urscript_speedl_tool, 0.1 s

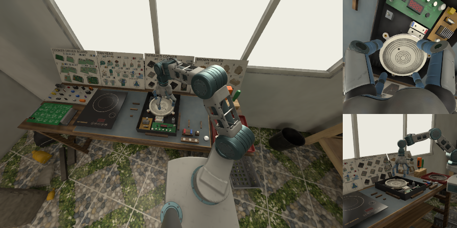R -49 614 540, -1 100 1, -89 -2 45, 117, tips 0 -68 157, 68 0 158, 0 68 157, -68 0 157. Base. Head 3 55. Camera 760, 0 82 57, 100 0 0

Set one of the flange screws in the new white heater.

speedl(in_tool([0.000, 0.000, 0.000, 0.00, 0.00, 0.00]), a=5)
rq_move(61)
set_thumb([0.000, -0.044, 0.009])
set_index([0.084, 0.000, 0.003])
set_middle([0.000, 0.036, 0.010])
set_ring([-0.082, 0.000, 0.003])
set_base([0.000, 0.000, 0.00])
set_head([0.00, 0.00])
